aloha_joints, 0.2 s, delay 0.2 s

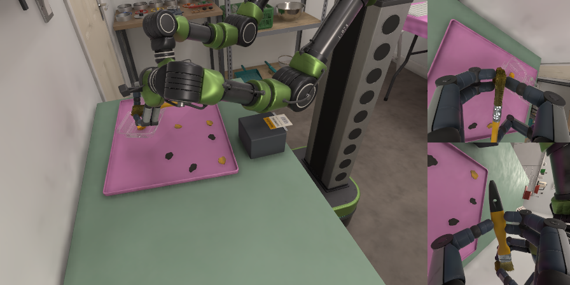R joints -28 45 69 17 -100 -73, 615 233 1007, -14 85 -50, -25 46 85, 15, tips 0 -16 129, 12 16 130, -12 16 130. L joints 18 34 84 70 -88 98, 739 253 1015, 50 -37 -78, 15 -85 50, 11, tips 0 16 129, 12 -13 131, -12 -13 130. Torso joints 574. Base. Camera 663 900 1411, -14 -75 -64, -97 25 -7
[0.315, 0.596, 1.472, 1.224, -1.530, 1.705, 0.09, 0.000, 0.016, 0.129, 0.012, -0.013, 0.131, -0.012, -0.013, 0.130, -0.494, 0.784, 1.207, 0.300, -1.751, -1.268, 0.12, 0.000, -0.016, 0.129, 0.012, 0.016, 0.130, -0.012, 0.016, 0.130, 0.574, 0.000, 0.000, 0.000]

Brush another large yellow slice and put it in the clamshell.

[0.315, 0.597, 1.471, 1.225, -1.529, 1.705, 0.00, 0.000, 0.011, 0.127, 0.012, -0.009, 0.129, -0.012, -0.009, 0.129, -0.497, 0.716, 1.306, 0.300, -1.781, -1.255, 0.00, 0.000, -0.004, 0.122, 0.012, 0.004, 0.123, -0.012, 0.007, 0.125, 0.574, 0.000, 0.000, 0.000]
